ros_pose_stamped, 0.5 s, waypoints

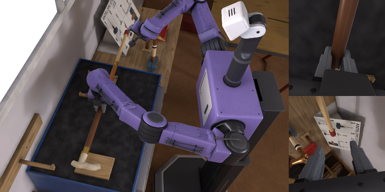R 432 -397 236, 35 -64 -68, 80 -18 58, 50. L 573 -48 72, 1 2 -100, 98 -18 1, 22. Base. Camera 428 750 1237, -4 -60 -80, -100 -1 6
right_pose: {position: {x: 0.4321, y: -0.3975, z: 0.2358}, orientation: {x: 0.766, y: 0.503, z: -0.033, w: 0.399}}
right_gripper: {position: 0.0504}
left_pose: {position: {x: 0.5732, y: -0.0476, z: 0.0723}, orientation: {x: -0.767, y: -0.642, z: -0.011, w: 0.004}}
left_gripper: {position: 0.0225}
base: {forward: 0.0000, left: 0.0000, turn_left: 0.000}

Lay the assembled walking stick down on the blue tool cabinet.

right_pose: {position: {x: 0.4315, y: -0.3966, z: 0.2364}, orientation: {x: 0.766, y: 0.502, z: -0.033, w: 0.399}}
left_pose: {position: {x: 0.5717, y: -0.0555, z: 0.0454}, orientation: {x: -0.766, y: -0.642, z: -0.009, w: 0.006}}
left_gripper: {position: 0.0003}
base: {forward: -0.0001, left: 0.0000, turn_left: 0.000}
